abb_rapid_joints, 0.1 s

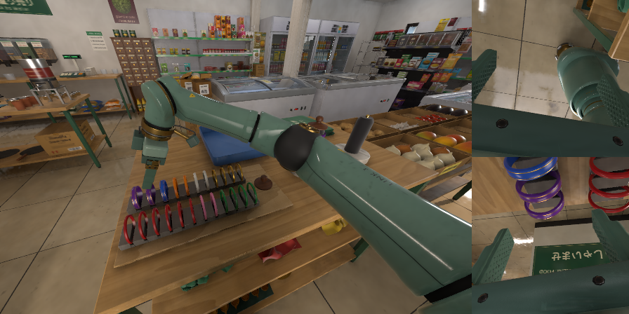R joints 107 4 -73 65 -119 97 118, 613 83 149, 11 42 -90, -99 -4 -13, 86. L joints 169 68 -129 109 164 -130 84, 433 379 230, -1 0 -100, 0 -100 0, 110. Torso joints 187. Base. Head -20 34. Camera 221 -30 418, 78 -28 -56, -34 -94 0
T_ROB_R: MoveAbsJ [107.3,3.8,-73.4,65.4,-118.5,96.8,118.3], vmax, fine, tool0;
T_ROB_R: g_MoveTo 85.9;
T_ROB_L: MoveAbsJ [169.3,68.0,-129.3,109.1,164.1,-130.3,83.7], vmax, fine, tool0;
T_ROB_L: g_MoveTo 110.0;
Set_torso [187.5];
Set_base [0.0,0.0,0.0];
Set_head [-19.7,33.9];

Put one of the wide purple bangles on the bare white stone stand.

T_ROB_R: MoveAbsJ [107.1,3.6,-73.4,65.1,-118.6,96.5,118.2], vmax, fine, tool0;
Set_base [-0.1,0.0,0.0];
